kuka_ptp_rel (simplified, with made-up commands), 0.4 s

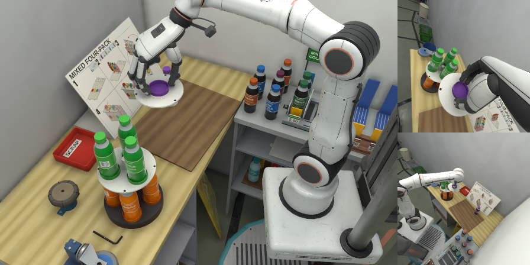R joints 36 -2 98 13 82 -94, 528 -176 398, 2 2 -100, 90 43 3, 55, tips 22 27 176, 34 103 178, 9 104 178, -15 61 80, -31 59 72. Torso joints 528. Camera 360 670 1125, 4 -67 -74, -100 -6 0

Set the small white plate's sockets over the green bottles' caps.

PTP_REL {A1 -10.83, A2 0.45, A3 -7.15, A4 -4.31, A5 -0.62, A6 13.68}
GRIP(40.8)
